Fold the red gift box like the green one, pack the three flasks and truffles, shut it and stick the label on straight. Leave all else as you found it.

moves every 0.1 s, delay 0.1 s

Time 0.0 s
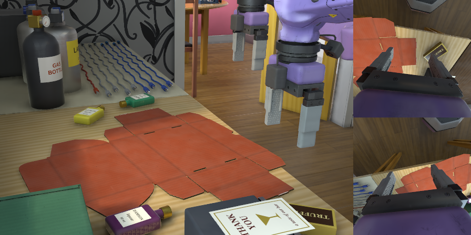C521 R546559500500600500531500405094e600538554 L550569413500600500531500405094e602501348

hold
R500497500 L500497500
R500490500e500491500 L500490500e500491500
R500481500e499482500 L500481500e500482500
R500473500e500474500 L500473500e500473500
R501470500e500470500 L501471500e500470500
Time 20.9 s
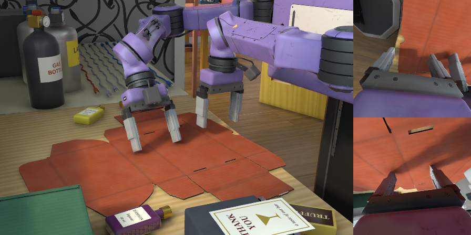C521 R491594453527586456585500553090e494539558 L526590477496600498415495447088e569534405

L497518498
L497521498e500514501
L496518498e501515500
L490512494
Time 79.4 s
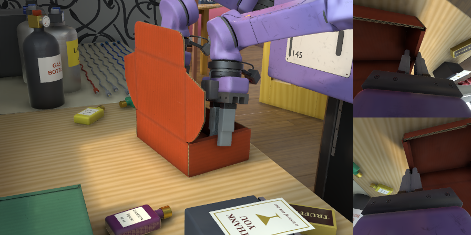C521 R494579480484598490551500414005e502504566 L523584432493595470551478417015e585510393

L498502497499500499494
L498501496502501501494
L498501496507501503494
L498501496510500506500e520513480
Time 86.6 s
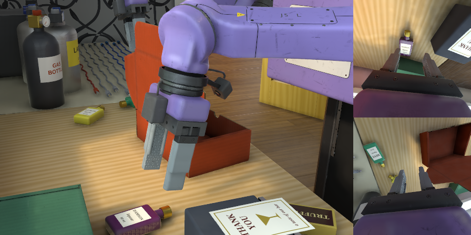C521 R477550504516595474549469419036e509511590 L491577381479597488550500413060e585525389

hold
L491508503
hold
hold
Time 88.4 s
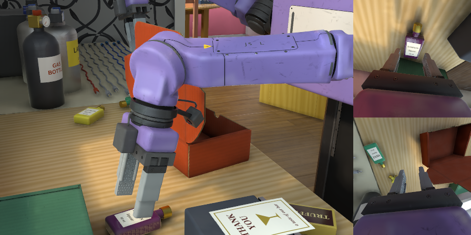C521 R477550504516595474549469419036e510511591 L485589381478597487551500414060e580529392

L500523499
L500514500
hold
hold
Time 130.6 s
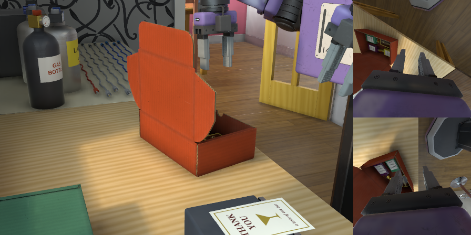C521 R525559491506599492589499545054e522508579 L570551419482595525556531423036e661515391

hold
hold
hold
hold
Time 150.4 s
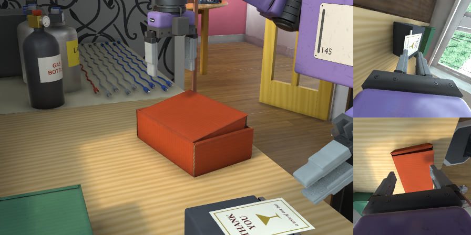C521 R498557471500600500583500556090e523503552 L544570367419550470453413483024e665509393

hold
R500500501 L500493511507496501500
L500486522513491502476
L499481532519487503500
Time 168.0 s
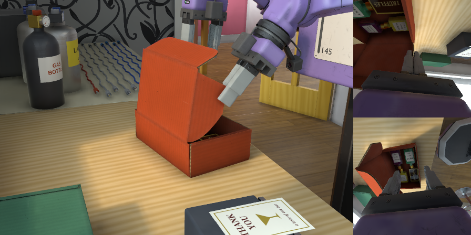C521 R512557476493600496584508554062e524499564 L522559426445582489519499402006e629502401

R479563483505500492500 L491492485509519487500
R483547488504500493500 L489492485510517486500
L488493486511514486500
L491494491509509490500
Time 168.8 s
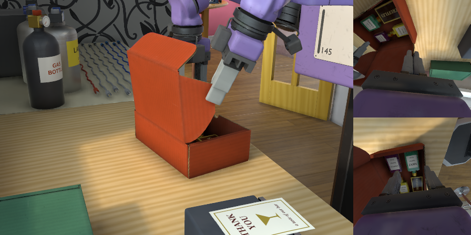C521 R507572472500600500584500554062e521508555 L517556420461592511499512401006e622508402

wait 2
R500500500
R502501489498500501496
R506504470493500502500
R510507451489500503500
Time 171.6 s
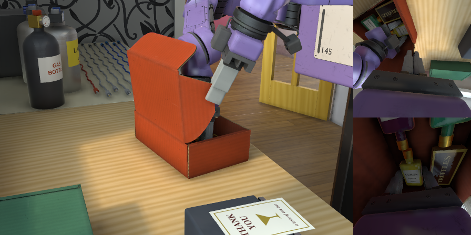C521 R509593438494597476584518552051e523522533 L517556421461591511499512401006e622508402

R501499500500500500497
hold
R501498501500502500500
R501496501500505500500
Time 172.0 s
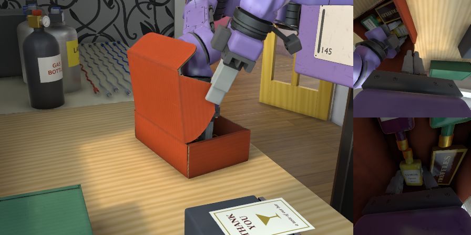C521 R509593438494597476584518552050e523523533 L517556421461591511499512401006e622508402

R501494502500510500500
R502495502500515500500
R502497502500518500500
R501500503500517500500
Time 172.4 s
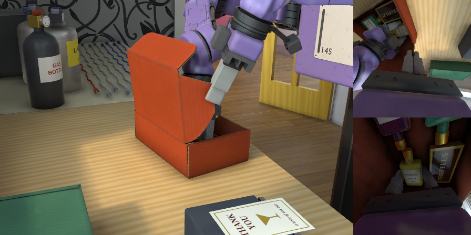C521 R510591438492597477589518543050e524520533 L517556421461591511499512401006e622508402

R499500504500513500500
R497501506
R497502506
hold
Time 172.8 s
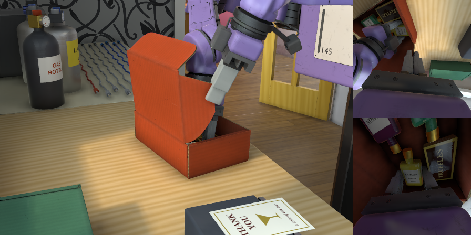C521 R509592440488597478594518530050e524519533 L517556421461591511499512401006e622508402

R499502502
hold
R500501500
hold
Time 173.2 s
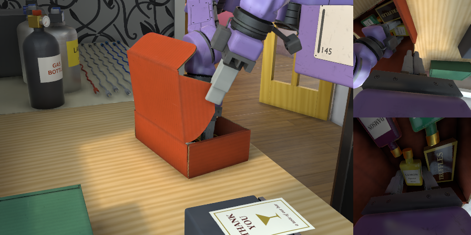C521 R509592440488597478594518530050e524519533 L517556421461591511499512401006e622508402

hold
R500500500500500500504
hold
hold
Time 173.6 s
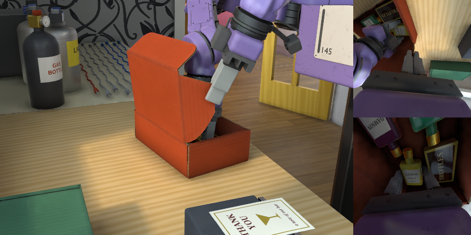C521 R509593440489597478594518530054e524519533 L517556421461591511499512401006e622508402

hold
R501493501
R501482501e500494504
R496475510501498501500e498489509
R486478525505494503500e495489520
R475486541508491505500e491492528
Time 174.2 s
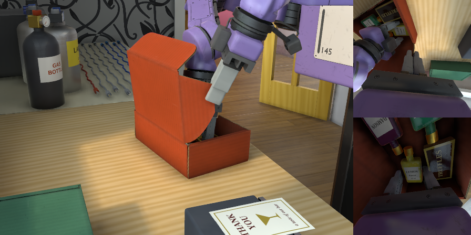C521 R508588441488597478593518531054e523516536 L517556420461591511499512401006e622508402

R468493550510488506500
R464500553510488505503
R463505552509489505500
R469511543507492504500
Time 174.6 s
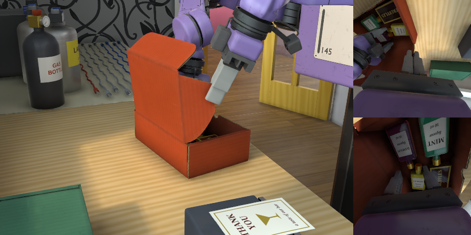C521 R497586458484598487587520545057e520515546 L517556421461591511499512401006e622508402

R479516528e494509517
R490519514
R497518505
R499514501
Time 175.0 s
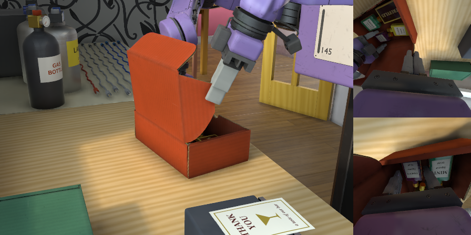C521 R492590465483598490585520549057e519517550 L517556421461591511499512401006e622508402

hold
hold
hold
hold
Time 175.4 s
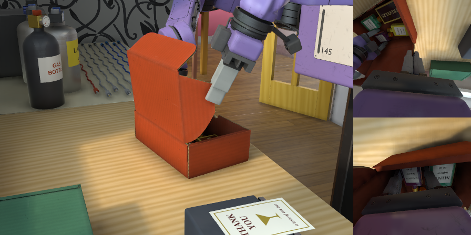C521 R492593465483598490585520549057e519518550 L517556421461591511499512401006e622508402

R501500500500500500497
hold
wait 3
R500499500
R500499500500500500497
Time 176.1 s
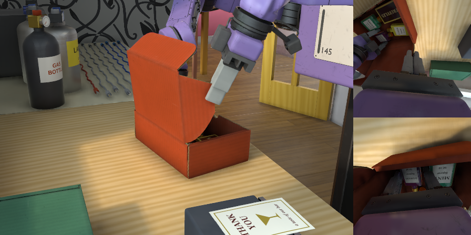C521 R492593465483598490585520549054e519518550 L517556421461591511499512401006e622508402

hold
R500500500500500500497
hold
R500499500500500500497
R500497500500503500500
R500496500500505500500
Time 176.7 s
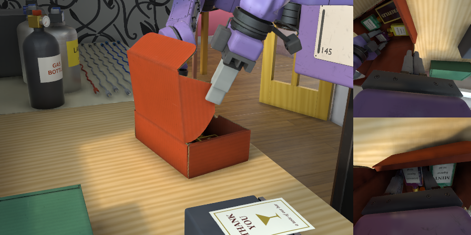C521 R492593465483598490585520549051e519518550 L517556421461591511499512401006e622508402

R502496497500505500500
R503498495
R503501495
R502502496
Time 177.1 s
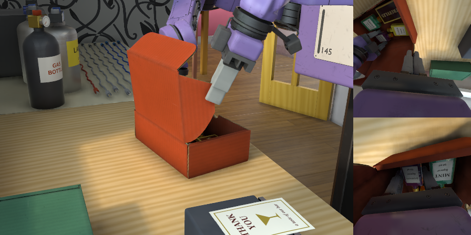C521 R492592464482598491587520545051e519517548 L517556421461591511499512401006e622508402

hold
R501501499
hold
hold
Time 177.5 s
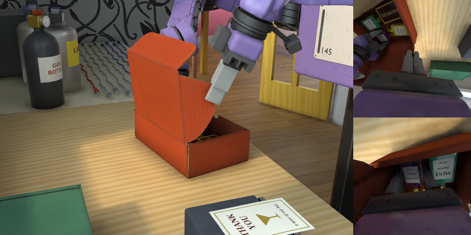C521 R493593463482598491587520545051e519518548 L517556421461591511499512401006e622508402

R501500500500500500505
hold
hold
hold
R500493501
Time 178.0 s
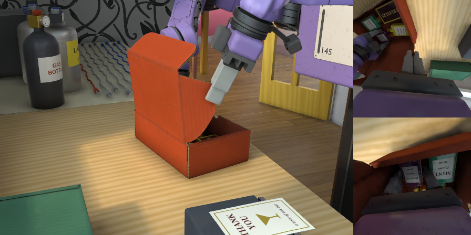C521 R493593463482598491587520545056e519518547 L517556421461591511499512401006e622508402

R501482501
R504466504e502485509
R511451509e503477515
R515443514498503499476e504473524
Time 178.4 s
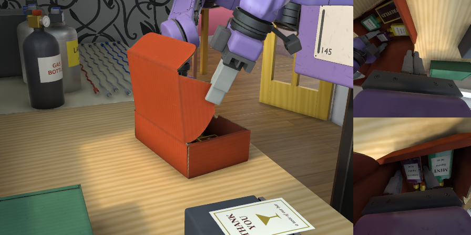C521 R494585464482598491587520545056e520514550 L517556421461591511499512401006e622508402

R515444519496508497500e504474531
R513450522492513494500
R510455524490517492500
R508459525488519490500
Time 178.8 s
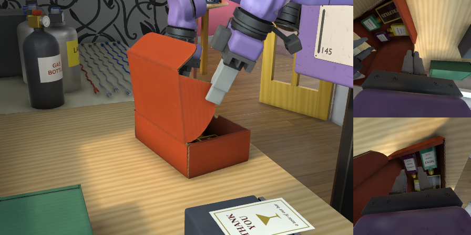C521 R498568471486598485593518531032e521507560 L517556421461591511499512401006e622508402

R507460526488520490500
R504463525488521490500
R498467524488521490500
R492472523488521490500
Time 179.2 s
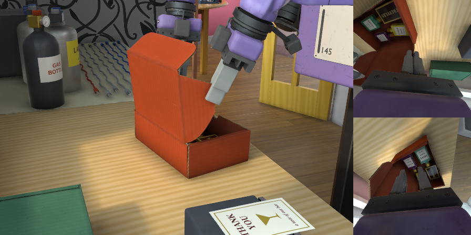C521 R499558477491597476599512511032e523503573 L517556421461591511499512401006e622508402

R487475523487521490500
R484477522487520490500e504509532
R480478520487520491500
R470481513488520491500
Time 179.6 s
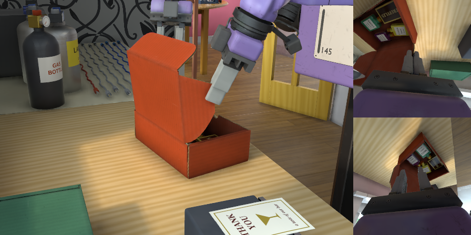C521 R494549485494593463599500486032e524505583 L517556421461591511499512401006e622508402

R454485502488519491500
R452491495490516493500
R464496493
R481499496497505498500
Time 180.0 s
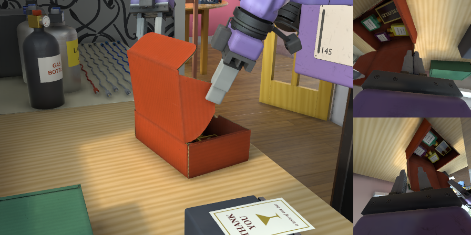C521 R482547484495589455595491472032e523506583 L517556421461591511499512401006e622508402

hold
hold
hold
hold
Re498506501
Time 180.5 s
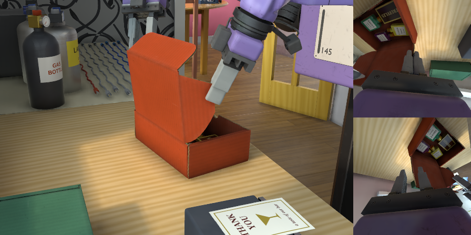C521 R480546484495589454595490470032e523507582 L517556421461591511499512401006e622508402

R500499500e495513500
Re493519500
Re492522499
Re493523500
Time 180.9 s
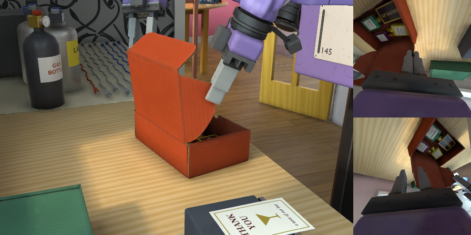C521 R480546483495589454595490470032e522511582 L517556421461591511499512401006e622508402

Re494520499
hold
hold
hold
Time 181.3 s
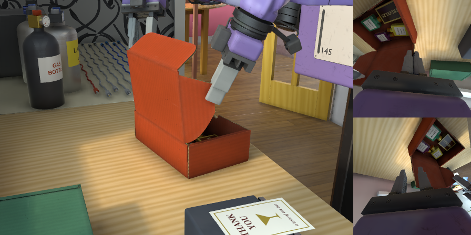C521 R480546484495589454595490470032e520516582 L517556421461591511499512401006e622508402

hold
hold
Le499507497
Le498517494
Le498525492
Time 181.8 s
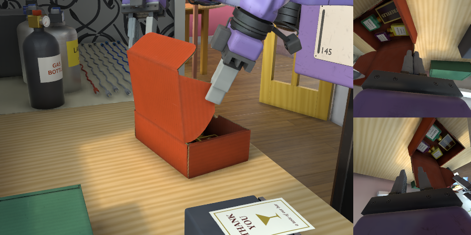C521 R480546484495589454595490470032e520516582 L517556421461592511499511401006e621509402

Le497529492
Le495530494
Le495530495
hold
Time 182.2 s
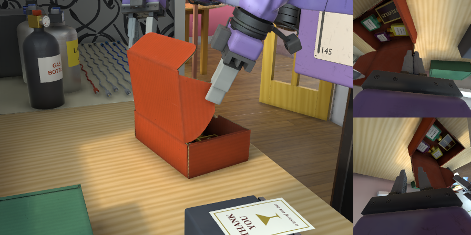C521 R480546484495589454595490470032e520516582 L517556421461592511499511401006e620518400

hold
hold
hold
hold
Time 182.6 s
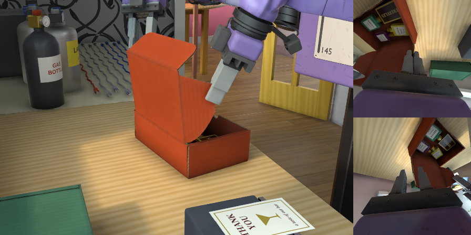C521 R480546484495589454595490470032e520516582 L517556420461592511499512401006e620521399

R499513493
R498524486
R498531483
R498527485
R499517491
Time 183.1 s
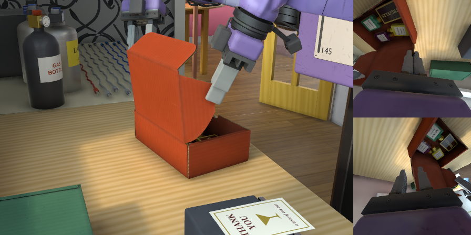C521 R480554479495589455595490470032e519518579 L517556420461591511499512401006e620521399

hold
R500503499
R500501500500500500468
R500500500e499504499
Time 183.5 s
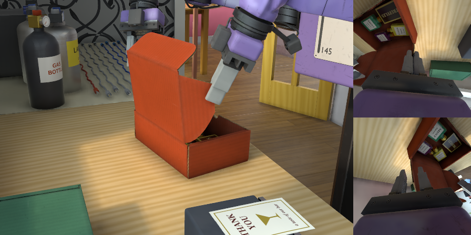C521 R479556478495589454595490470017e519518578 L517556421461591511499512401006e620521399

hold
hold
R501500500500501501500 L500499501500499501500
R505501500499506503500 L502500505499495503500
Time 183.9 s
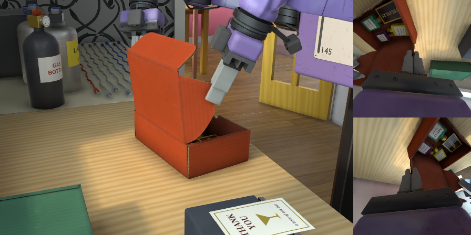C521 R479556478495589455595490470006e518519578 L517556420461591511499512401006e620521399

R510502500497513506500 L504502508497490506500
R514503500496518509500 L506503512495486508500e511498494
R517504500496521509500 L507503513494484509500
R518504499495521510500 L507503514494483509500
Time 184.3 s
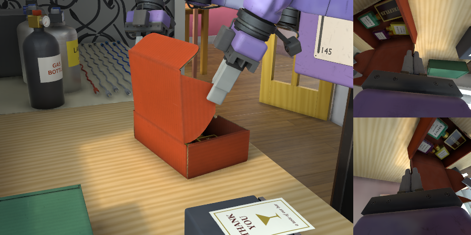C521 R482557478483587454591495458006e520518583 L518557423455589503509508401006e623521398

R518504499495521509500 L506503514494483509500
R517505498493521509500 L505504514495482509500
R516506497492522509500 L504506514496481510500
R515507496491522509500e500499499 L504507514496481512500e497495503
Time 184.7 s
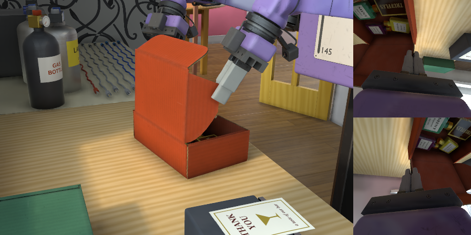C521 R487558478464581455579501438006e521516586 L520558427448584488527503404006e624518398

R515507496490522509500 L503508514497481513500e494497504
R515508495490522508500 L503507514497481513500e491496506
R515508496489522508500 L503507514497480513500e486496509
R515508496490522508500 L503507514497480513500e484494511
